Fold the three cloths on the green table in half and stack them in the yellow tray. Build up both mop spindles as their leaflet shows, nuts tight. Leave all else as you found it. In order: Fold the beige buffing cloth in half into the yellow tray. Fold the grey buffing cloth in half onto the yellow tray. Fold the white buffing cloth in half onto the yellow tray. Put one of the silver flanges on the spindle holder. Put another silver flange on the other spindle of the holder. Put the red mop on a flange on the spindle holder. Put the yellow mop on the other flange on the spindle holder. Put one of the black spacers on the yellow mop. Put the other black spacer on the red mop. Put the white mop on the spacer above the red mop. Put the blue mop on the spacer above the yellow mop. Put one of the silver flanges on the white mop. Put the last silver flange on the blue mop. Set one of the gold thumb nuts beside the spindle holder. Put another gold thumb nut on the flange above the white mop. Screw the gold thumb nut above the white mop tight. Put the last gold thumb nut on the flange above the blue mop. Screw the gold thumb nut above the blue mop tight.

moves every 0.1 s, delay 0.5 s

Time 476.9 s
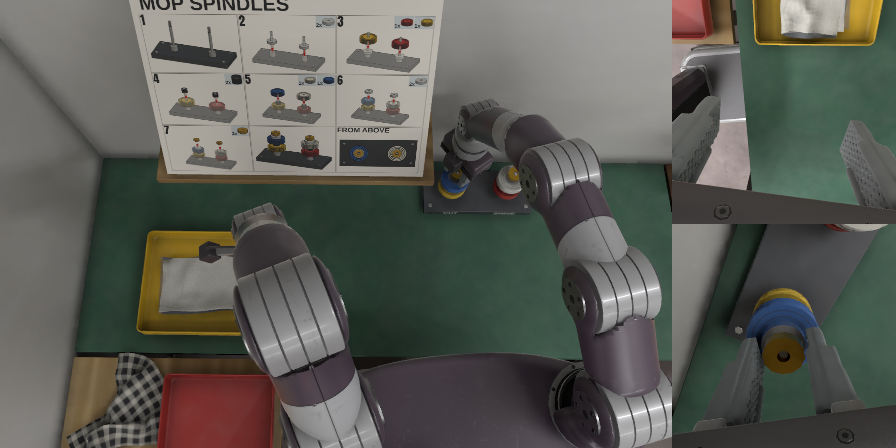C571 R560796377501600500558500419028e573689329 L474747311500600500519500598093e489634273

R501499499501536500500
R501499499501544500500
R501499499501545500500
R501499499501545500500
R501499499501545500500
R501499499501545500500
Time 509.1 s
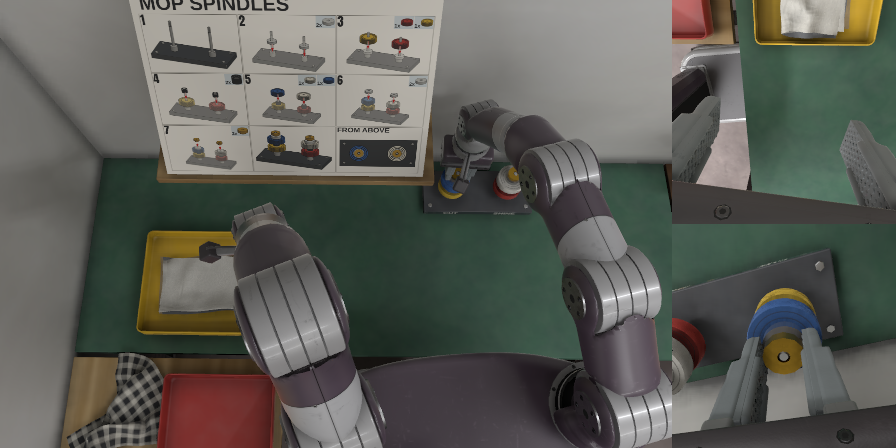C571 R560796377501600500400501509029e574689329 L474747311500600500519500598093e489634272

hold
hold
hold
hold
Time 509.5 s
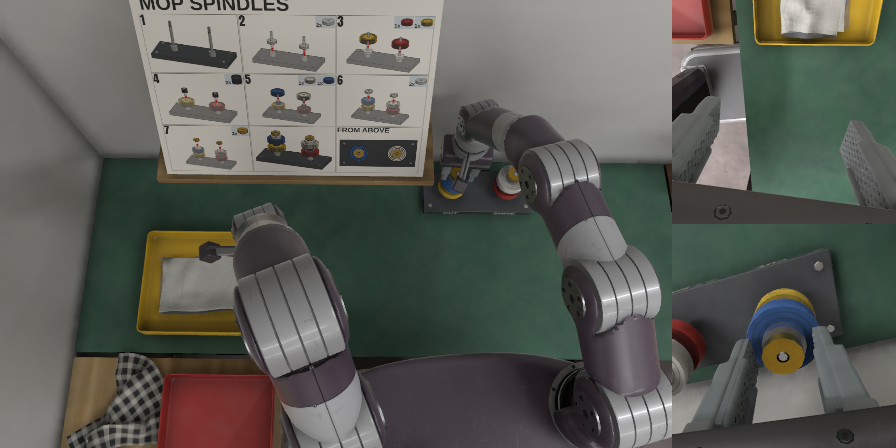C571 R560796377501600500400501510044e573690329 L474747311500600500519500598093e489634272

R501498499
R501495499500500500503
R501492499
R501489498500500500504
R502486497
R505484495500499500510
R509483490500498500500
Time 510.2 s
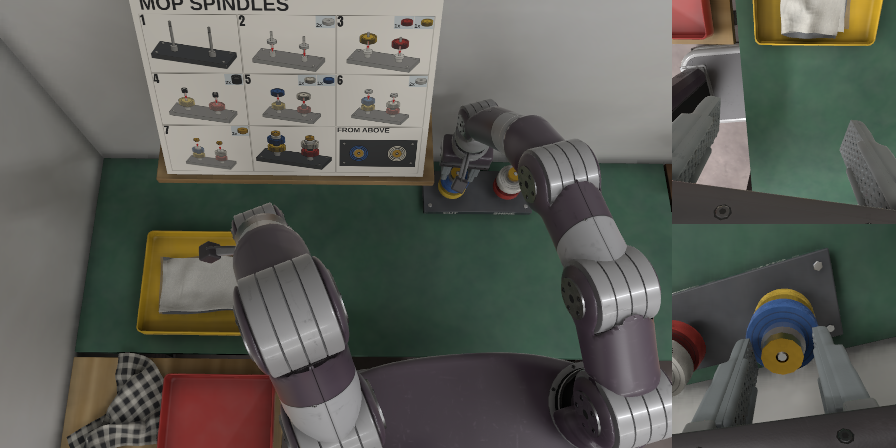C571 R560796377501600500401501510044e573689329 L474747311500600500519500598093e489634272

R512482485500498501513
R516482481500497501500
R518482477500497500508
R518482474500497500500
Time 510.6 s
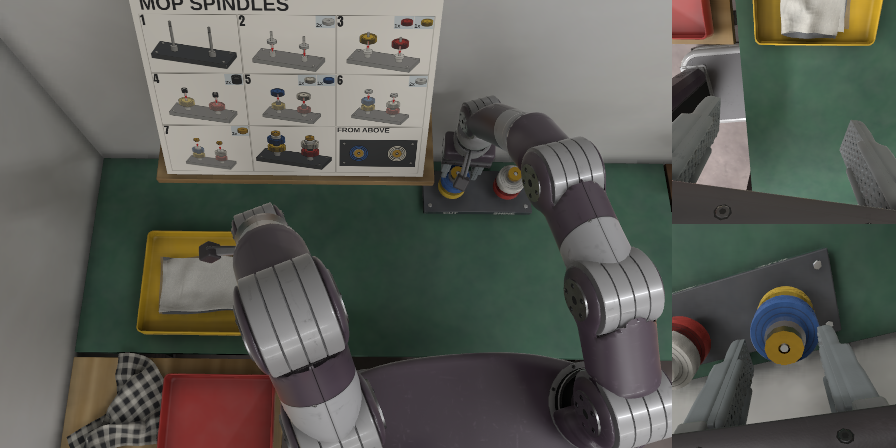C571 R560792376501600500401501510051e574686328 L474747311500600500519500598093e489634272

R517481471500497500505
R516482469
R516481467499499500503
R515481467499499500500
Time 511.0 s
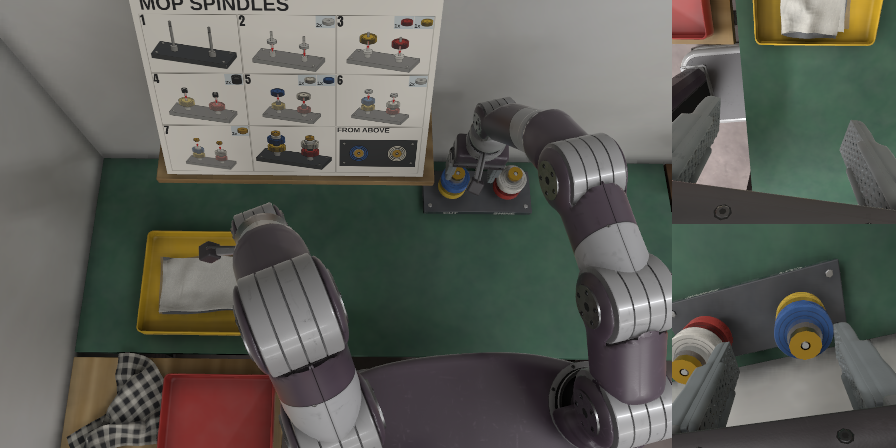C571 R566784370500600500400500506082e578674323 L474747311500600500519500598093e489634272

R515482467499499500503
R513484470
R511486475
R508490482
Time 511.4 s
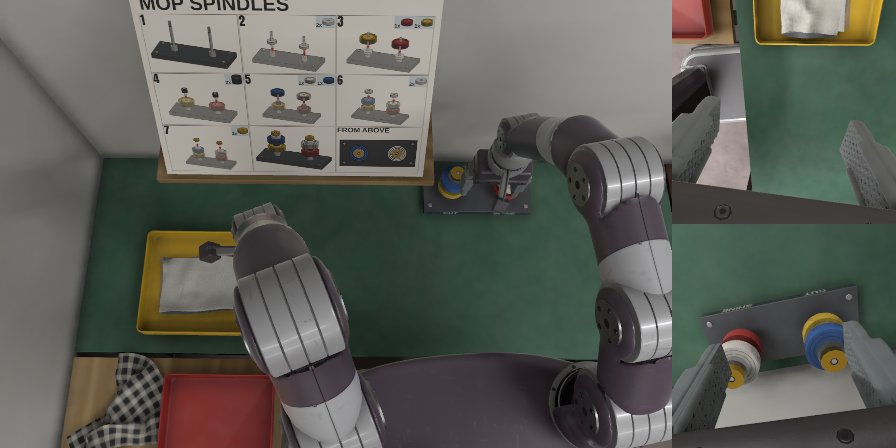C571 R572778360500600501400500503087e581665318 L474747311500600500519500598093e489634273

R505493488
R503496494500499499500
R501498497
hold
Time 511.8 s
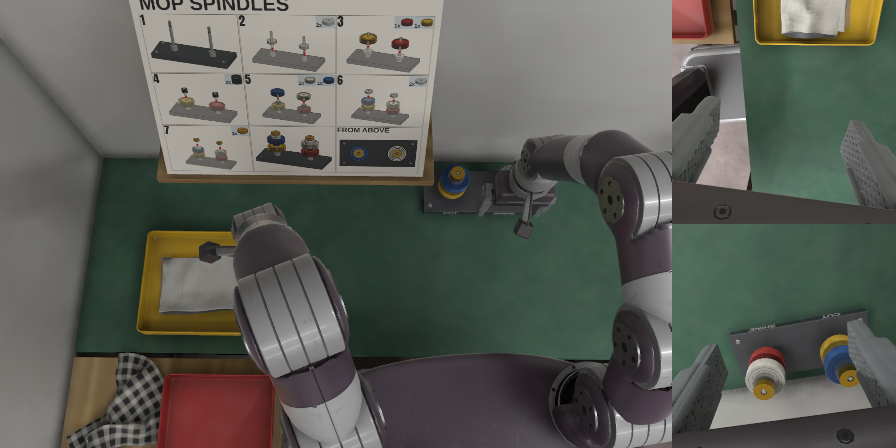C571 R578770347499600501400499502093e585655308 L474747311500600500519500598093e489634273

hold
hold
hold
hold
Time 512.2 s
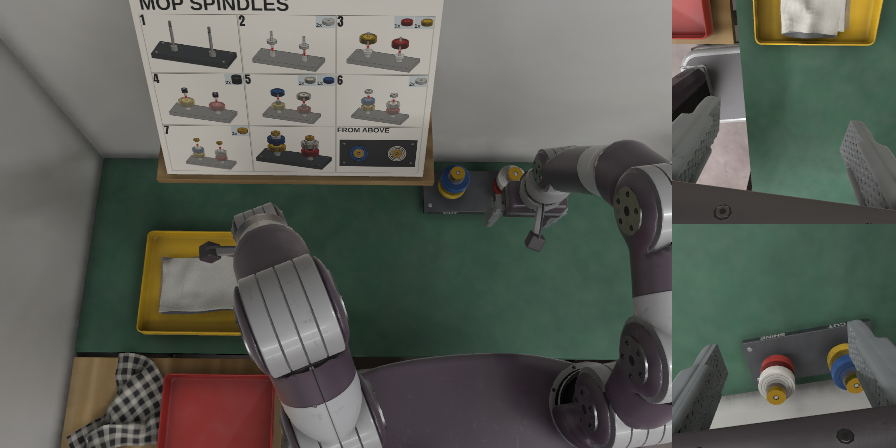C571 R581767342500600501400500501093e586651304 L474747311500600500519500598093e489634273

hold
hold
hold
hold
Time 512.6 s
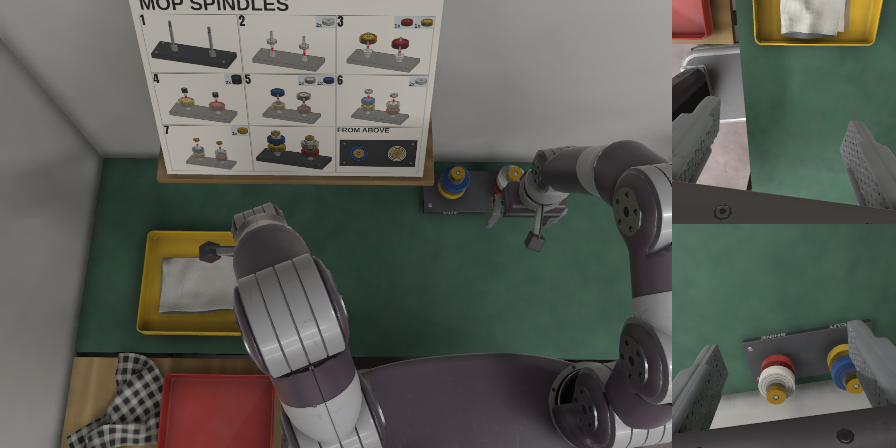C571 R580767341500600501400500501093e586651304 L474747311500600500519500598093e489634273

hold
hold
hold
hold
